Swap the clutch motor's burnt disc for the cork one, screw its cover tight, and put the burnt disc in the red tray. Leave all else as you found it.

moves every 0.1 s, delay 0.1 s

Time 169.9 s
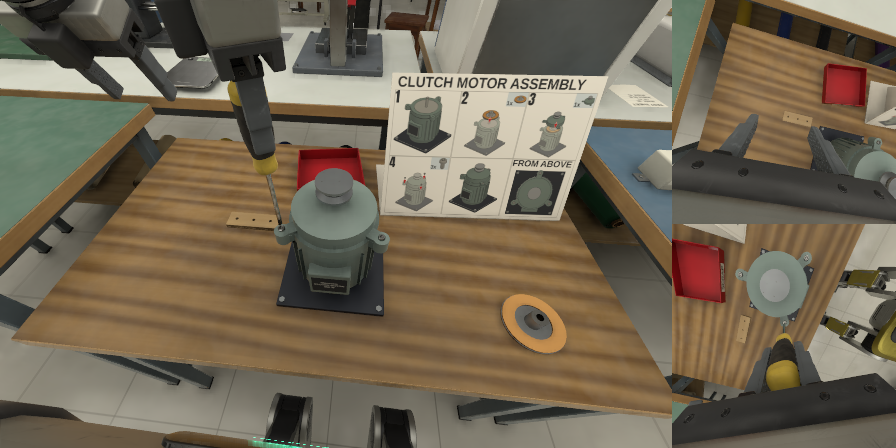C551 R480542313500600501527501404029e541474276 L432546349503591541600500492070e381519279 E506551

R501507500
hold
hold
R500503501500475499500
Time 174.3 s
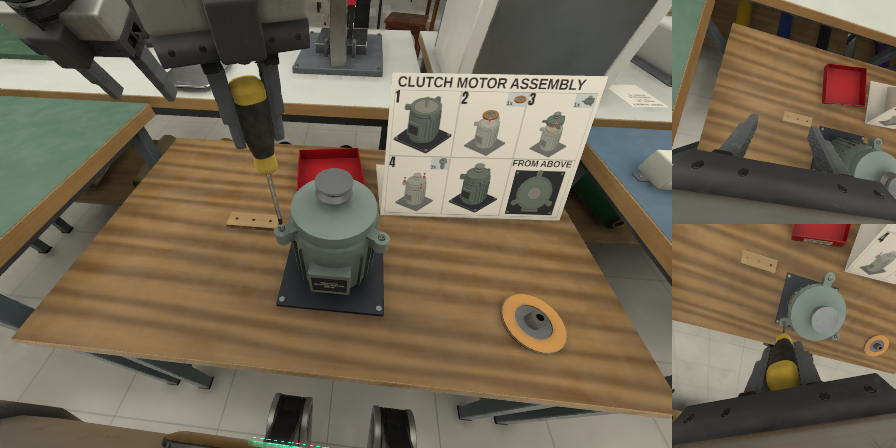C551 R480541313500600500599500517029e547482285 L432546349503591541600500492070e381519279 E506551

R500500500500559500500
R501500499500558500500e491485485
R501499499500558500500
R500499499500559500500
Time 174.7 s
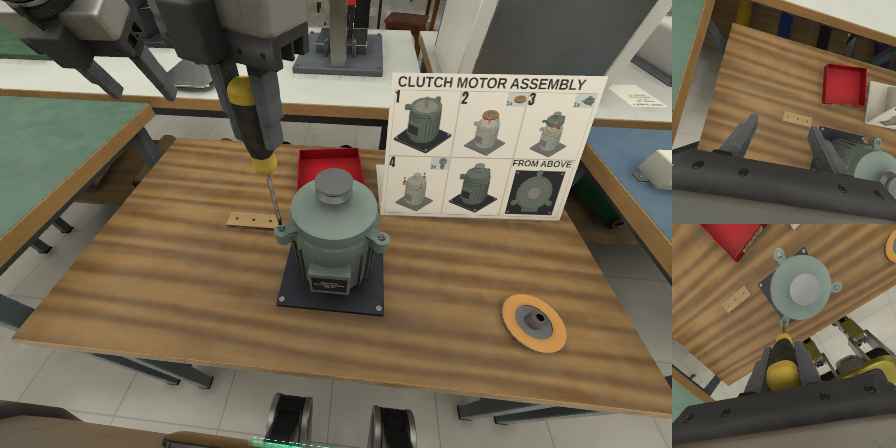C551 R480542313500600500576500435029e543476279 L432546349503591541600500492070e381518279 E506551

R500500500500555500500
R500505500500534500500
R500509500500512500500
R501507500499502500500
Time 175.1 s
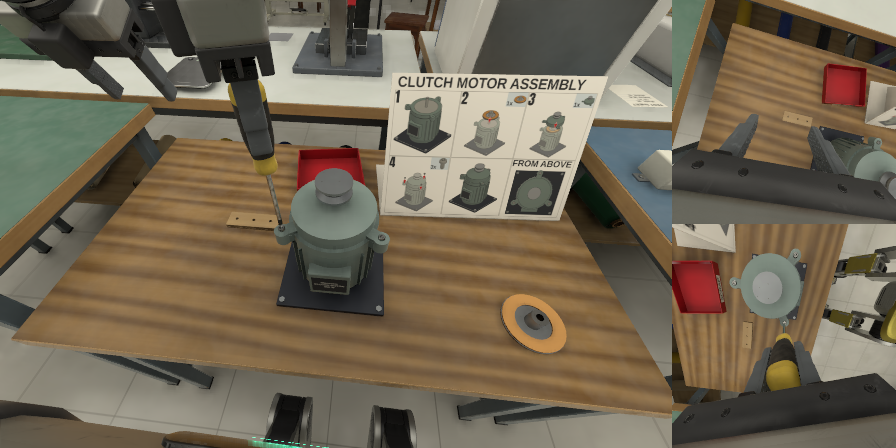C551 R480543313500600501523501403029e540474276 L432546349503591541600500492070e381519279 E506551

hold
hold
hold
R500503500500475499500
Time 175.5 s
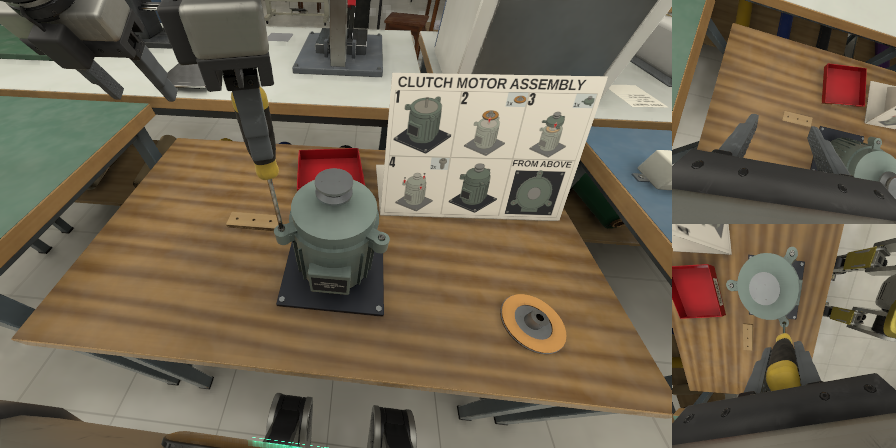C551 R480543313500600500522500403029e541474276 L432546349503591541600500492070e381519279 E506551

R500503500500451500500
R500503501500441500500
R500503501500440500500
R500503501500440500500e507513514
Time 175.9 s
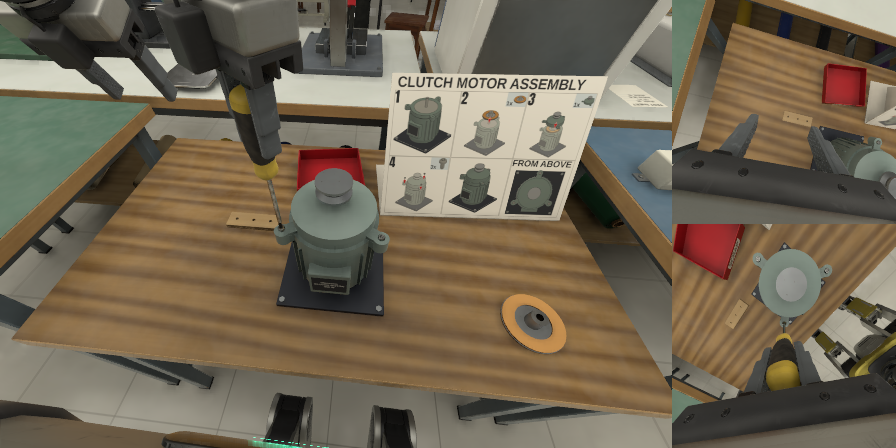C551 R480543313500600500584500446029e544479282 L432546349503591541600500492070e381519279 E506551

R500503501500441500500
R500503501500440500500
R500503501500440500500
R500503501500440500500
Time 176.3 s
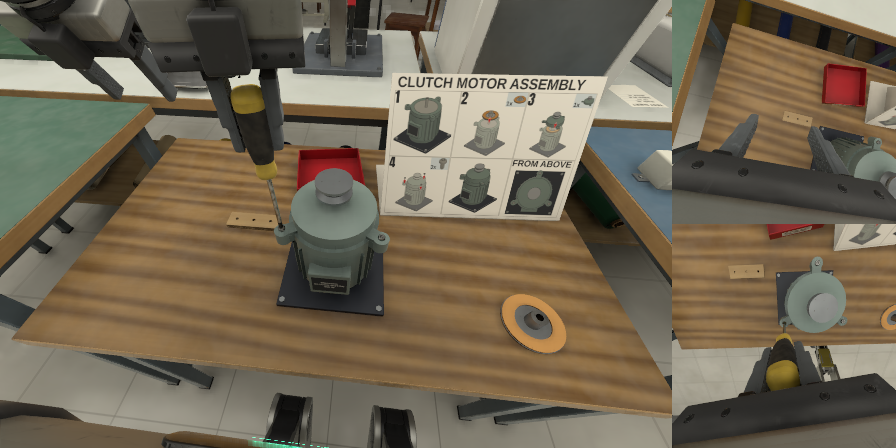C551 R480543313500600500595500530029e547484287 L432546349503591541600500492070e381519279 E506551

R500503501500440500500
R500503501500440500500
R500503500500440500500e503512508
R500503500500441500500
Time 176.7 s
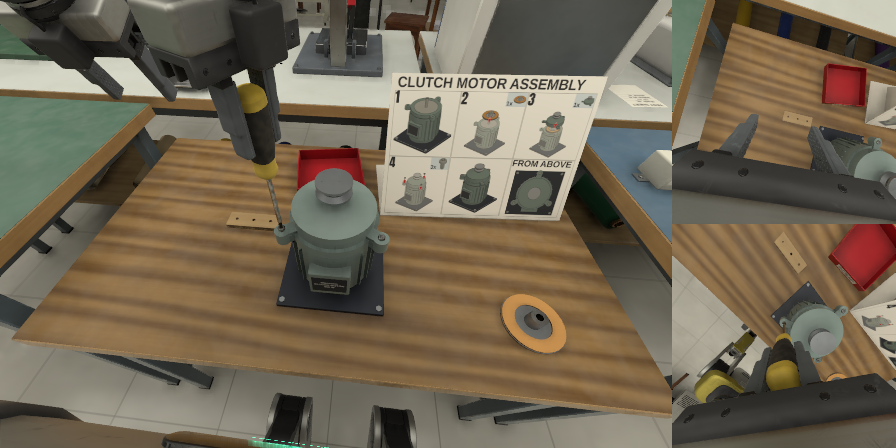C551 R480543313500600500538500592029e548490291 L432546349503591541600500492070e381519279 E506551

R500503500500441500500
R500503501500440500500
R500503501500440500500
R500503501500440501500
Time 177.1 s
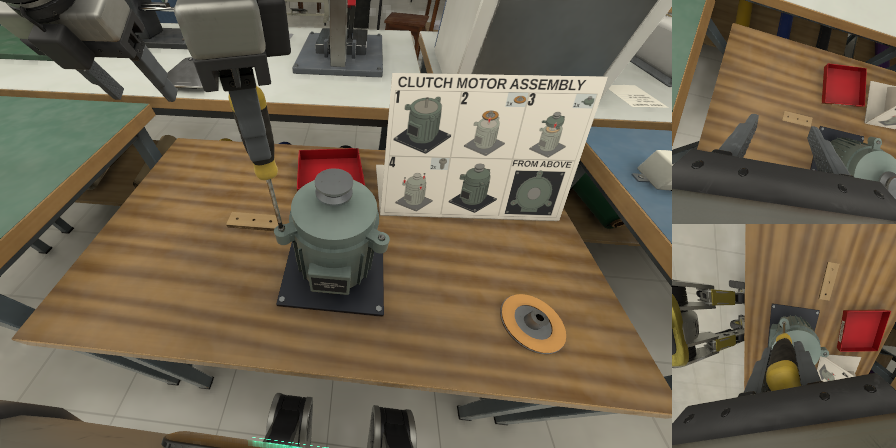C551 R480543313501600500454500589029e549496294 L432546349503591541600500492070e381519279 E506551

R500503500500440501500
R500503500500440501500e502510505
R500503500500440500500
R500503500500440500500
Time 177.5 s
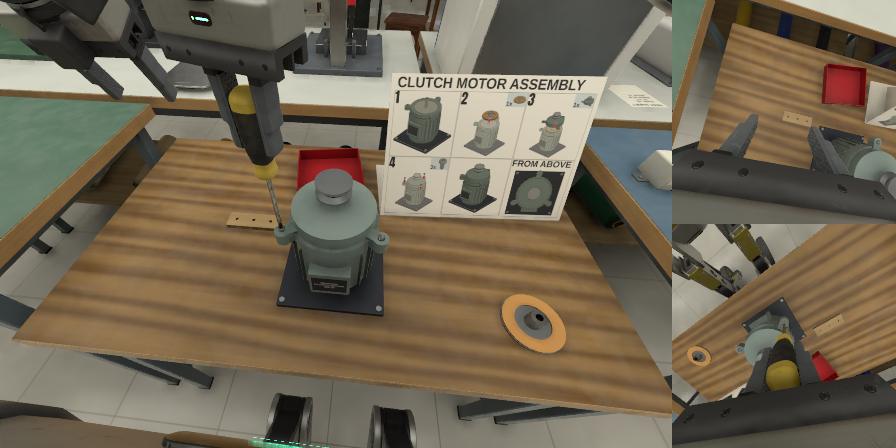C551 R480543313500600500402500522029e549500296 L432546349503591541600500492070e381519279 E506551

R500502501500444500500
R500498501500464501500
R500493500500490501500
R500493500500521500500
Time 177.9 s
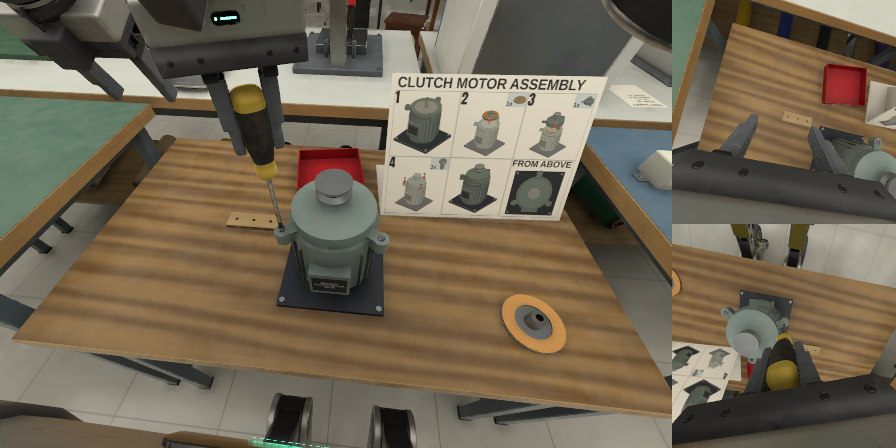C551 R480543313500600500404500470029e549502297 L432546349503591541600500492070e381519279 E506551

R500496500500546500500
R499500501500557500500
R500500501500559500500e501488494
R499499500500558500500
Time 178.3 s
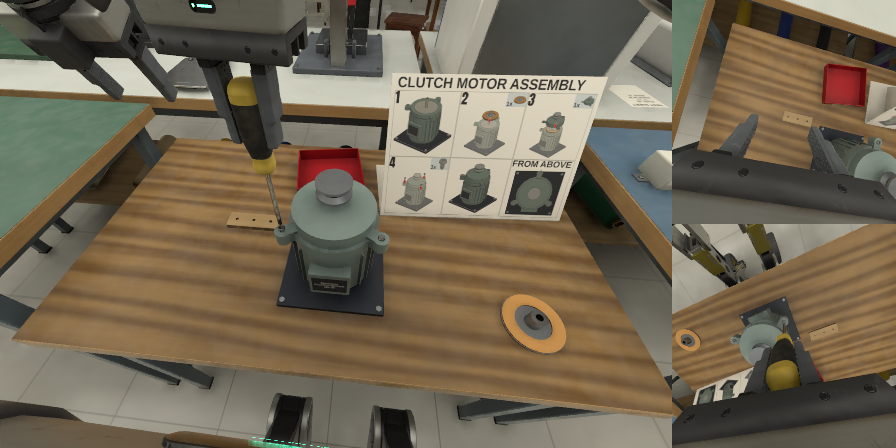C551 R480542313500600500407500536029e549499296 L432546349503591541600500492070e381519279 E506551

R500499500500558501500
R500500501500559501500
R500500501500559500500
R500499501500558500500e498485492
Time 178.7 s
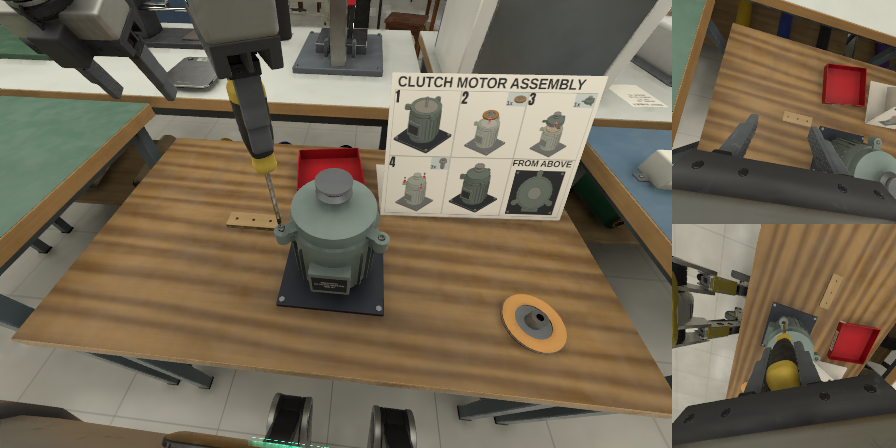C551 R480541313500600500478500597029e549493293 L432546349503591541600500492070e381518279 E506551

R500500500500558500500
R501500500500559500500
R500500500500559500500
R500499500500559500500
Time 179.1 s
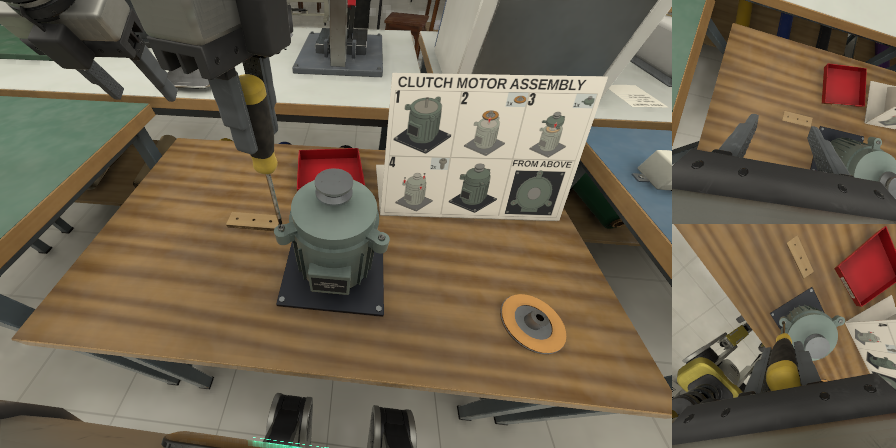C551 R480541313500600500560500580029e548488289 L432546349503591541600500492070e381519279 E506551

R500499500500559500500
R501500500500558500500
R501500500500558500500e495485487
R501500500500559500500
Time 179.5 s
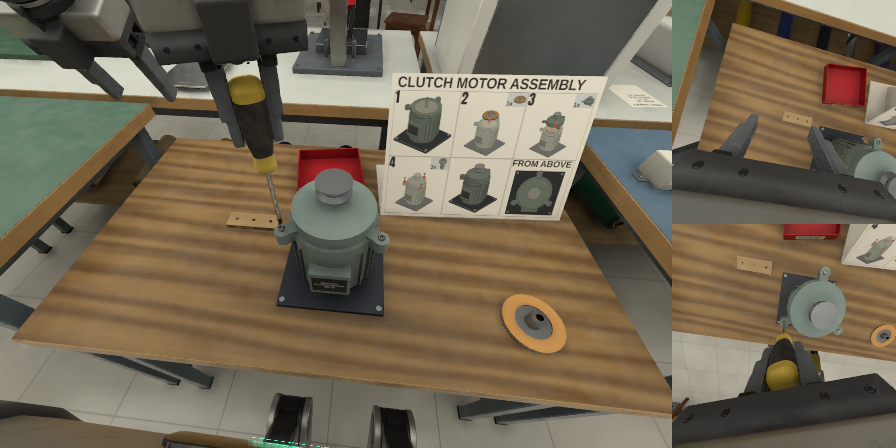C551 R480541313500600500599500516029e547484286 L432546349503591541600500492070e381519279 E506551

R501499500500559500500
R500499499500558500500
R500500499500558500500
R500500499500559500500
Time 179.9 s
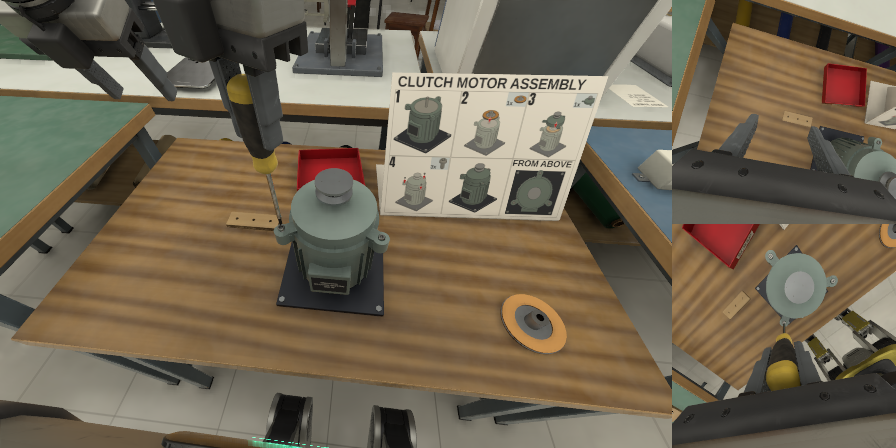C551 R480541313500600500576500435029e544477281 L432546349503591541600500492070e381519279 E506551

R500500500500555500500e488488484
R500504500500534500500
R500508500500512500500
R501507500
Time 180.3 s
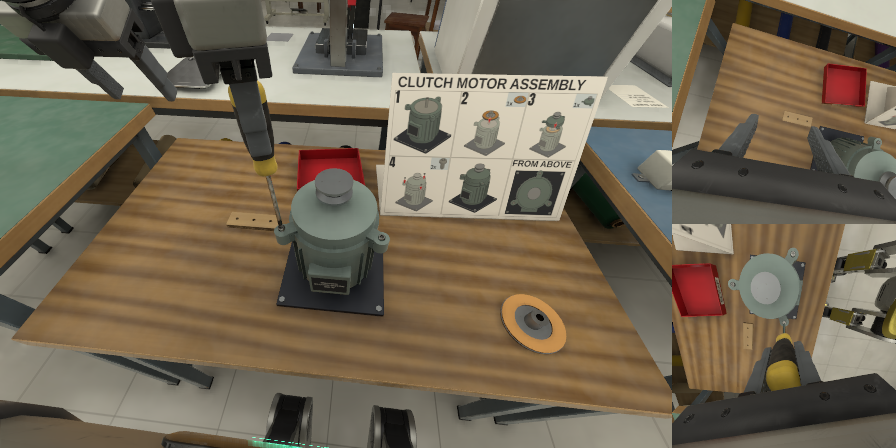C551 R480543313500600500522500402029e540473275 L432546349503591541600500492070e381519279 E506551

R500503500500500500500
hold
hold
R500503500500476500500
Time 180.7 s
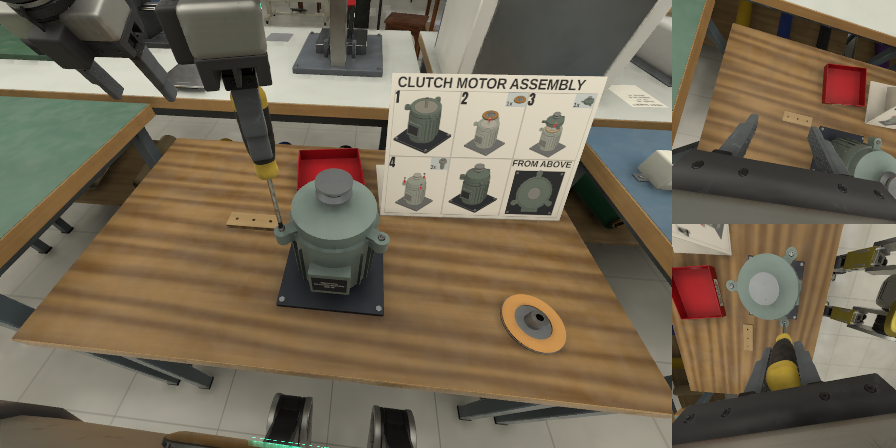C551 R480543313500600500521500402029e540473275 L432546349503591541600500492070e381519279 E506551

R500503500500452500500
R500503501499442500500
R500503501499441500500
R500503501500440500500
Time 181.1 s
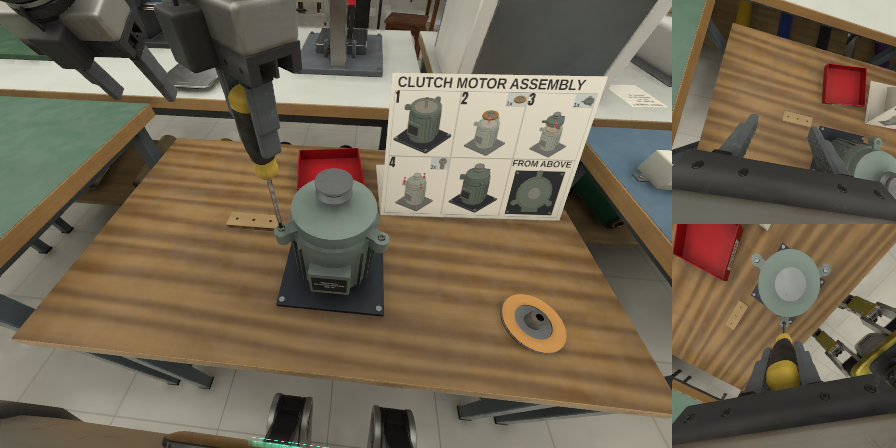C551 R480543313500600500577500436029e543477280 L432546349503591541600500492070e381519279 E506551

R500503501500441500500
R500503501500441500500e506513512
R500503501500441500500
R500503501500441500500
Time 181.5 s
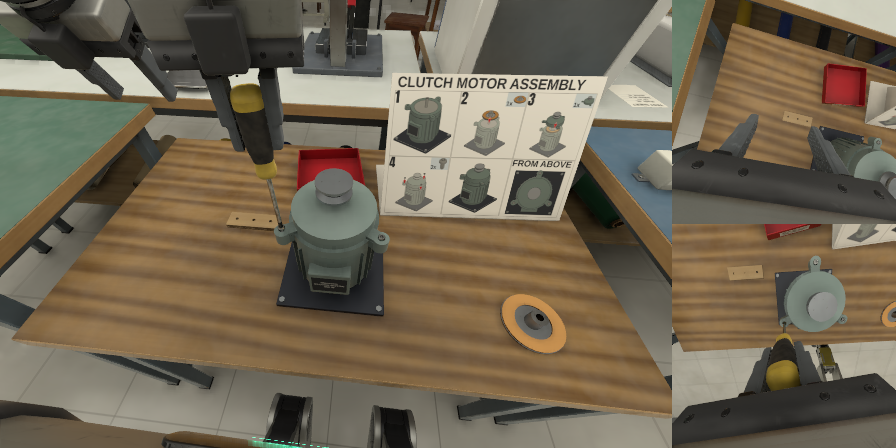C551 R480543313500600500596500527029e547484287 L432546349503591541600500492070e381519279 E506551

R500503501500441500500
R500503501500441500500
R500503501500441500500
R500503501500441500500e503512508
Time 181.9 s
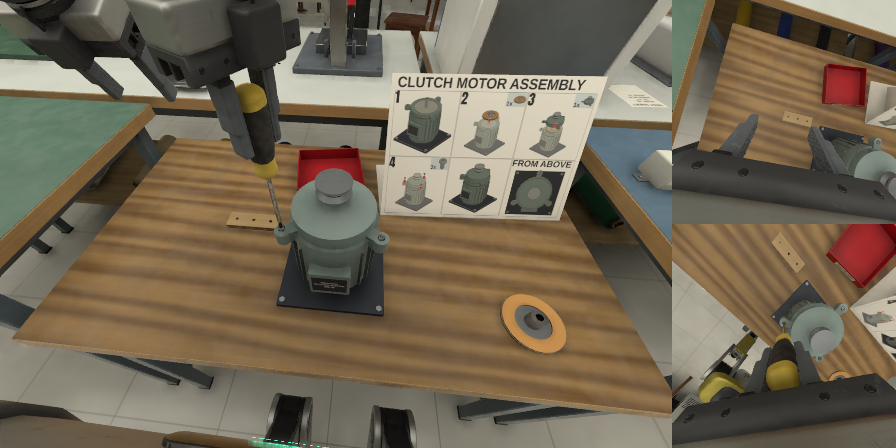C551 R480543313500600500542500591029e548490291 L432546349503591541600500492070e381519279 E506551

R500503500500441500500
R500503500500441501500
R500503501500441501500
R500503501500441500500
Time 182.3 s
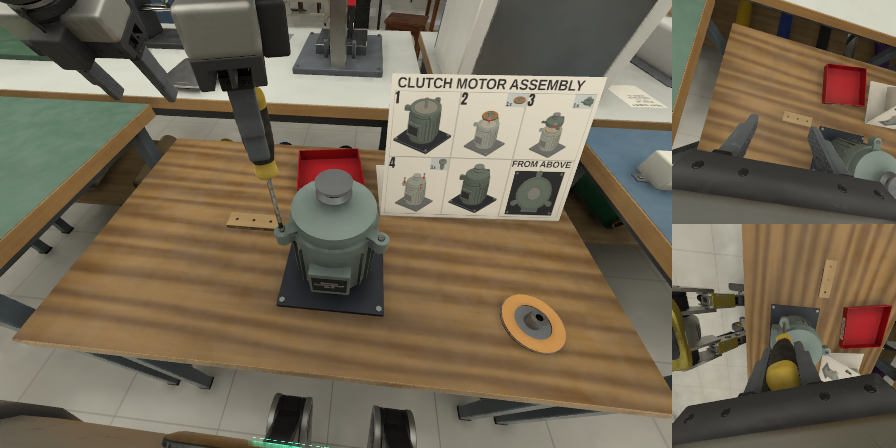C551 R480543313500600500469500595029e549494293 L432546349503591541600500492070e381519279 E506551

R500503500500441500500
R500503500500441501500
R501503500500441501500e502511505
R500503500500441500500
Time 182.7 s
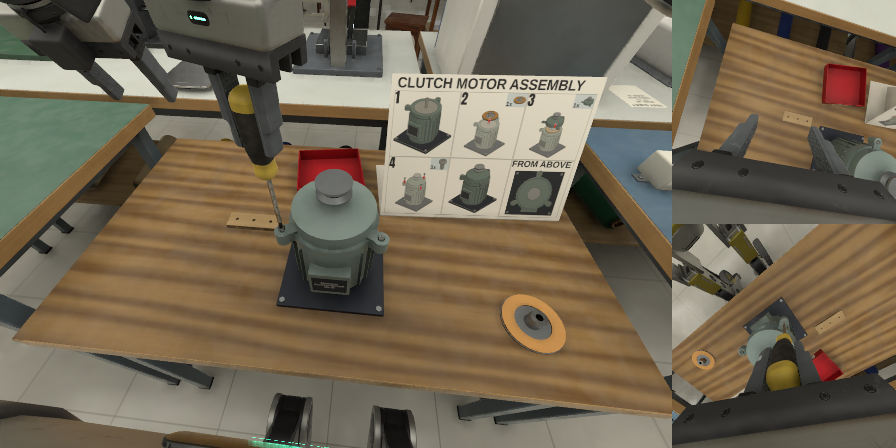C551 R480543313500600500404500528029e549500296 L432546349503591541600500492070e381519279 E506551

R500503501500444500500
R500503501500464500500
hold
hold
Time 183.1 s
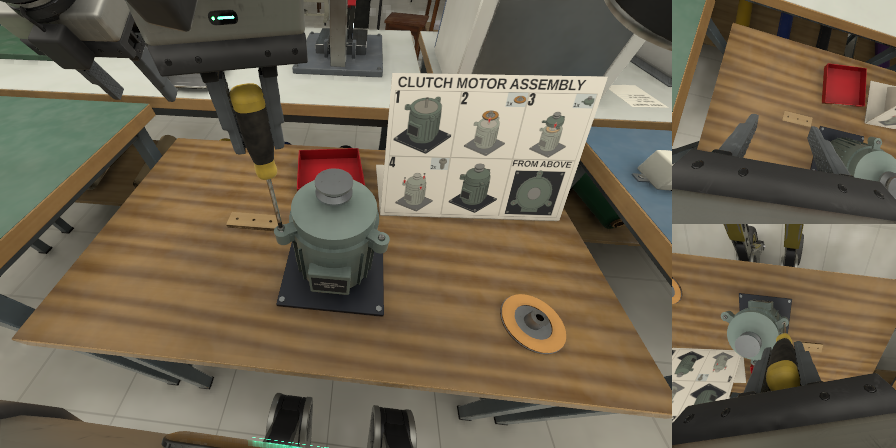C551 R480543313500600500403500476029e549502297 L432546349503591541600500492070e381519279 E506551

R500503500500499500500
R500502500
R500495500
R500488501500503500500
R499486502500523500500
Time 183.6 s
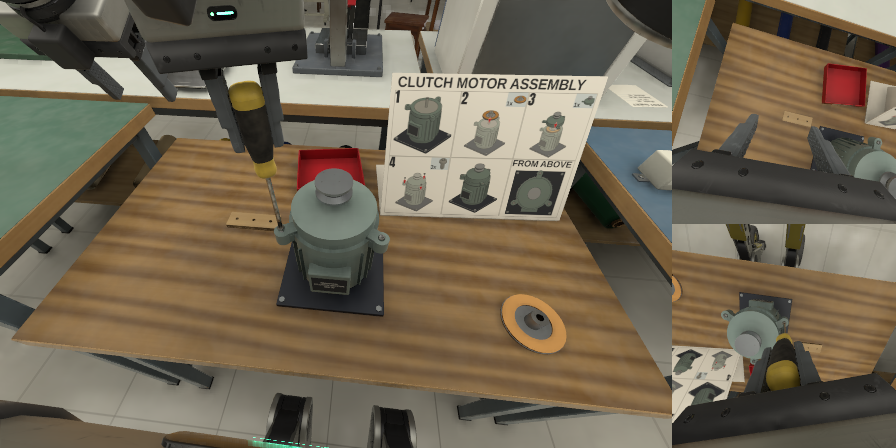C551 R480542313500600500403500476029e549502297 L432546349503591541600500492070e381519279 E506551

R498489504500544500500
R497491508500554500500e495486493
R497492512500555501500e493486493
R497492516500555501500
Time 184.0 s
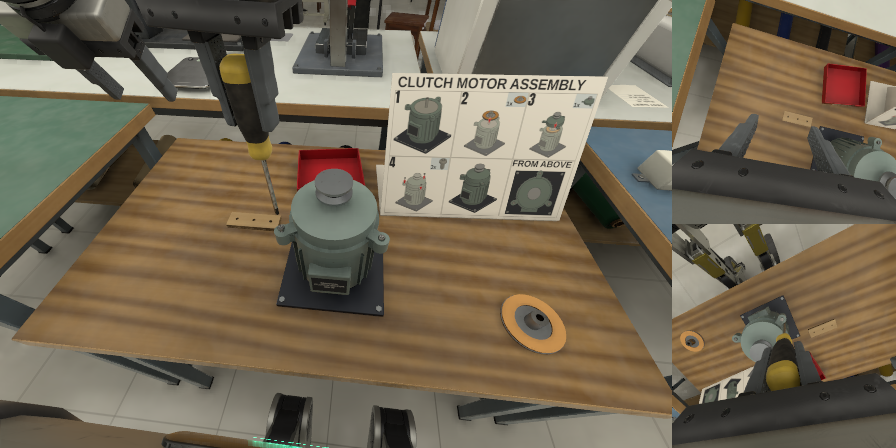C551 R479537316500600500412500548029e546496294 L432546349503591541600500492070e381519279 E506551

R497492519500556500500
R499493522500556500500
R501495523501556500500
R505497525501556500500
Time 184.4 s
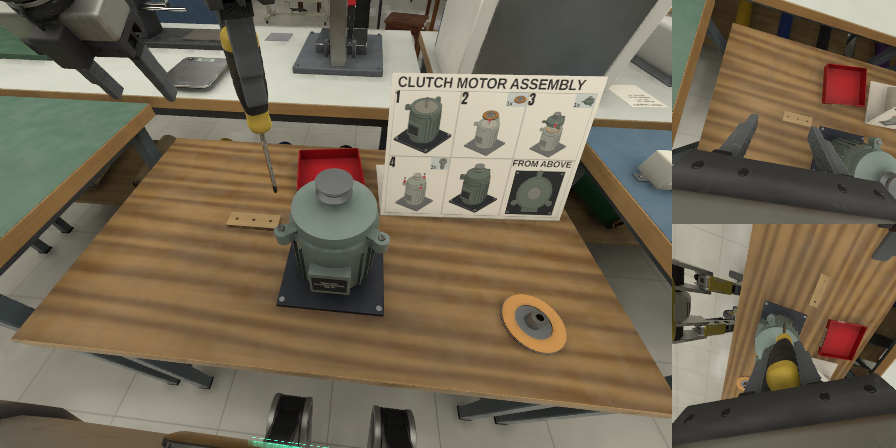C551 R478534325500600500477500597029e541494292 L432546349503591541600500492070e381519279 E506551

R508498526500555500500
R512499525500555500500
R516500523500556500500
R519500520501556500500
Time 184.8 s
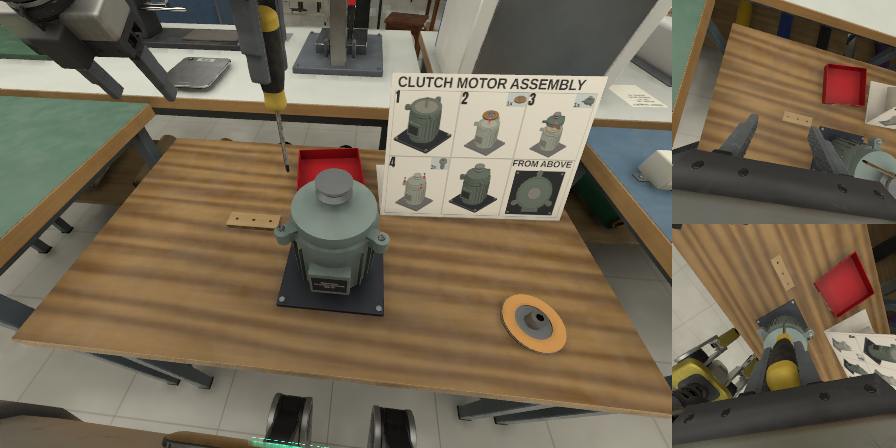C551 R482533334500600500547500588029e539494292 L432546349503591541600500492070e381519279 E506551

R521500518500556500500
R522500514500555500500
R523501511500555499500
R522501507500556499500e514492498
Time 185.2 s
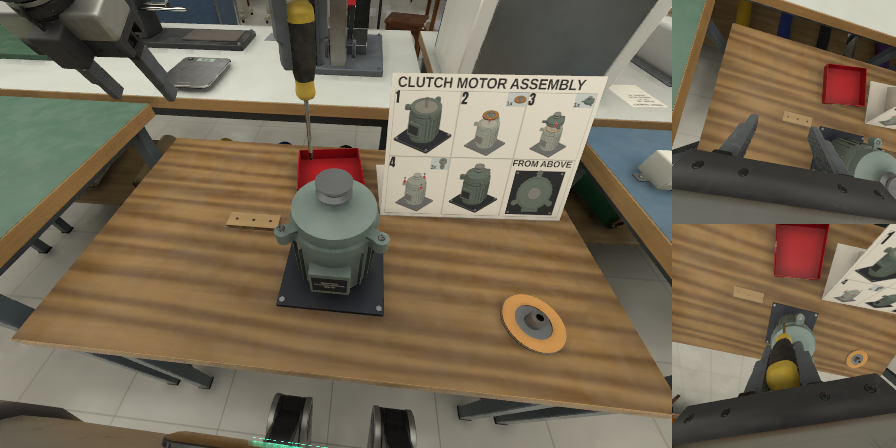C551 R493534342500600500599500515029e544493292 L432546349503591541600500492070e381519279 E506551

R520501504500556500500e515490497
R517501501500556500500e515490496
R514501500500556500500
R510501500500556500500
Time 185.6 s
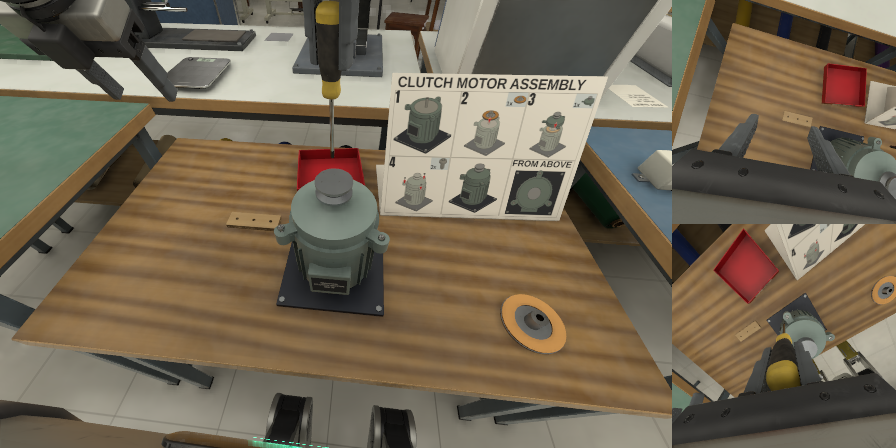C551 R500534343500600500577500436029e550489291 L432546349503591541600500492070e381519279 E506551

R506501500500552500500
R503501500500532500500
R501500499500512500500
hold
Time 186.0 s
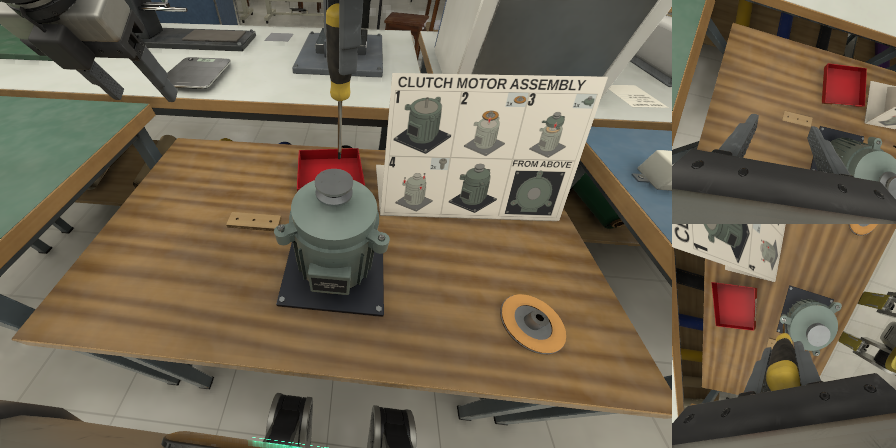C551 R502535343500600500538500407029e551488290 L432546349503591541600500492070e381519279 E506551

hold
R500506501500518500500
R500513501499537500500
R500517500499544500500
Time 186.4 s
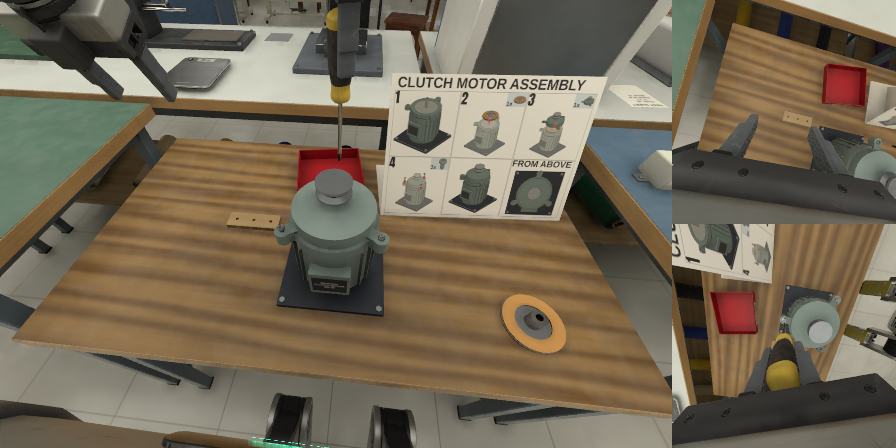C551 R502537343500600500511500401029e551487290 L432546349503591541600500492070e381519279 E506551

R500516499500541500500
R500512500501526500500
R500509500500510500500
R500508500
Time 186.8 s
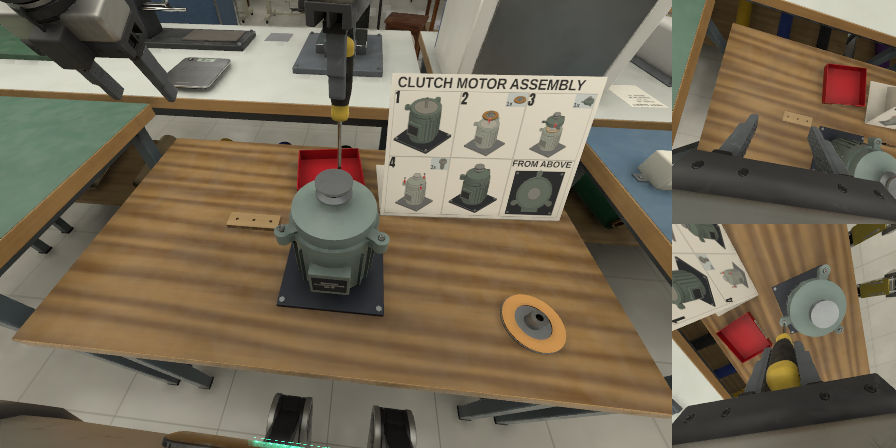C551 R502543343500600500471500404029e551487290 L432546349503591541600500492070e381519279 E506551

R500507500
R500504500
hold
hold
R500503501500475500500
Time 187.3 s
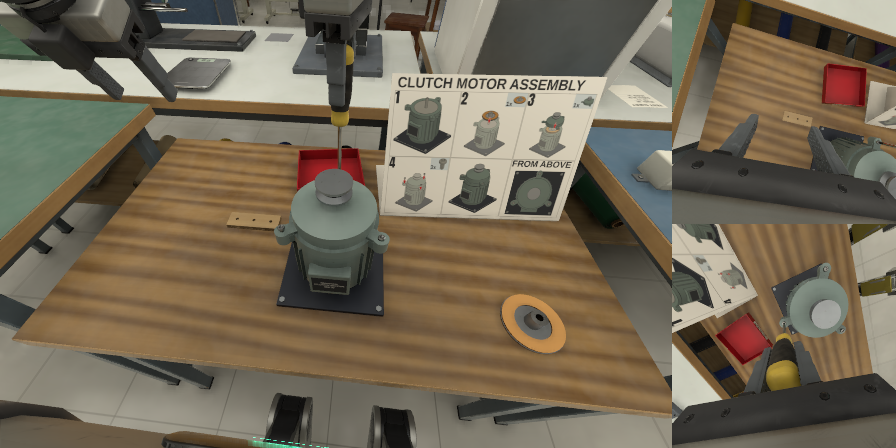C551 R502544343500600500471500404029e551488290 L432546349503591541600500492070e381519279 E506551

R500503501500450500500e503506504
R500503501500440500500
R500503501500439500500
R500503501500439500500
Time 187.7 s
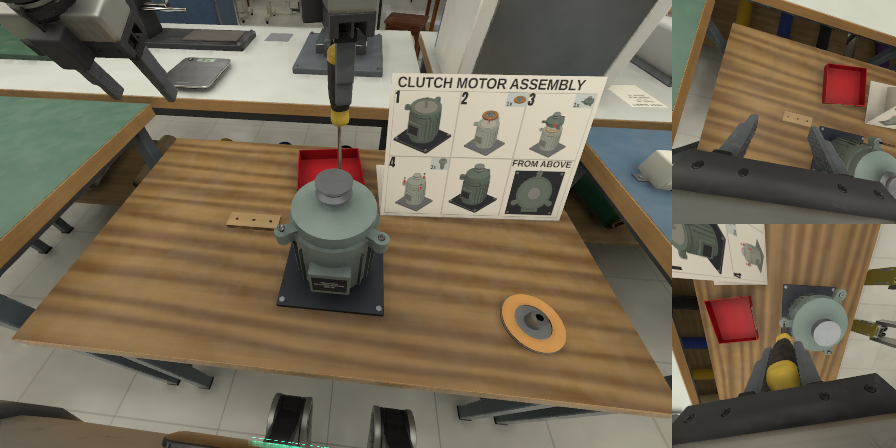C551 R502544343500600500528500404029e552489291 L432546349503591541600500492070e381519279 E506551

R500503501500439500500
R500503501500439500500
R500503501500439500500
R500503501500439500500
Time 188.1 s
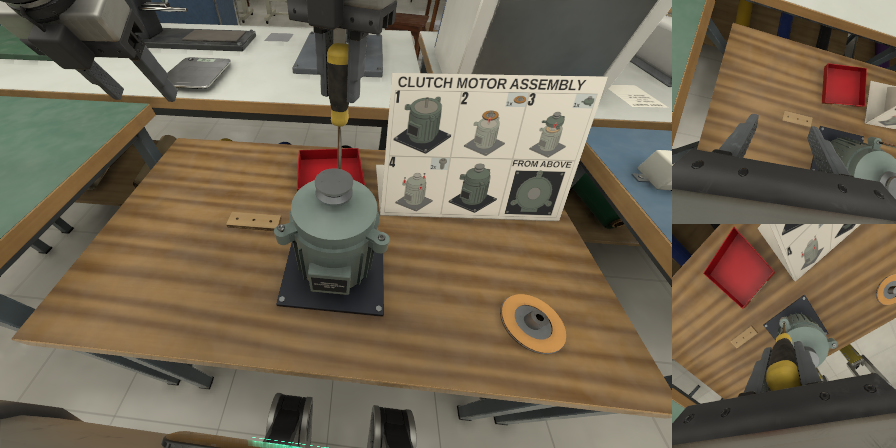C551 R502544343500600500596500472029e554494294 L432546349503591541600500492070e381519279 E506551

R500503501500439500500
R501503500500439500500
R501503500500439500500e503505503
R501503501500439500500
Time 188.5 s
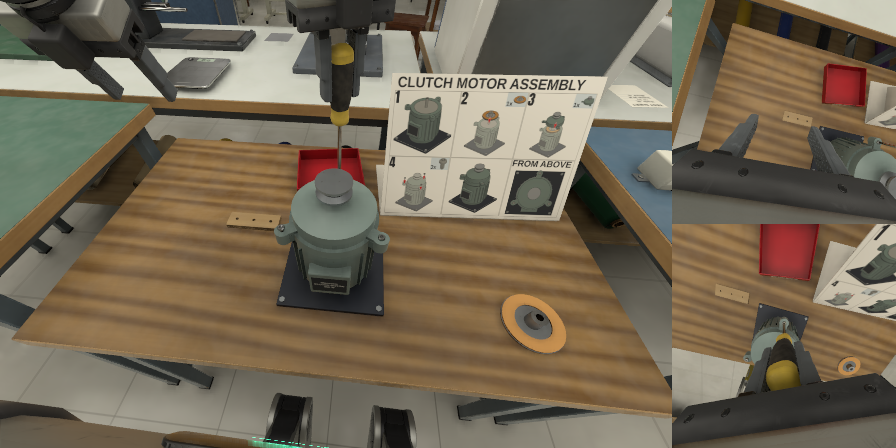C551 R502544343500600500588500548029e555497295 L432546349503591541600500492070e381519279 E506551

R500503501500439500500
R500503501500439500500
R500503500500439500500
R501503501500439500500
